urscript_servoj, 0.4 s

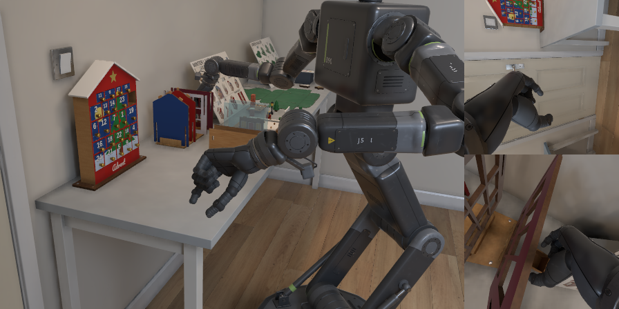R joints -1 51 30 63 40 -71 10, 295 -714 61, -17 19 -97, 65 -72 -26, 40, tips 15 9 124, 15 85 126, 6 43 74, -10 40 66, -21 39 59. L joints 28 72 -38 102 80 -30 -68, 517 374 201, 66 24 -71, -34 94 0, 28, tips 15 -17 124, 15 -76 125, 6 -44 74, -10 -40 66, -22 -39 59. Torso joints 375. Base. Camera 672 1113 587, -25 -90 -35, -96 26 3
servoj([-0.0234, 0.8921, 0.5210, 1.1073, 0.6958, -1.2356, 0.1674]) # right
rq_move(148) # right
set_thumb([0.015, 0.009, 0.124]) # right
set_index([0.015, 0.085, 0.126]) # right
set_middle([0.006, 0.043, 0.074]) # right
set_ring([-0.010, 0.040, 0.066]) # right
set_little([-0.021, 0.039, 0.059]) # right
servoj([0.4896, 1.2500, -0.6642, 1.7802, 1.3910, -0.5171, -1.1782]) # left
rq_move(182) # left
set_thumb([0.015, -0.017, 0.124]) # left
set_index([0.015, -0.076, 0.125]) # left
set_middle([0.006, -0.044, 0.074]) # left
set_ring([-0.010, -0.040, 0.066]) # left
set_little([-0.022, -0.039, 0.059]) # left
set_torso([0.375])
set_base([0.000, 0.000, 0.0000])

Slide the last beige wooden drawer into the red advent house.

servoj([-0.0025, 0.8811, 0.5007, 1.0654, 0.6889, -1.2011, 0.1524]) # right
rq_move(164) # right
set_thumb([0.015, 0.013, 0.124]) # right
set_index([0.015, 0.081, 0.126]) # right
set_ring([-0.010, 0.040, 0.065]) # right
rq_move(181) # left
set_thumb([0.015, -0.016, 0.124]) # left
set_little([-0.021, -0.039, 0.059]) # left
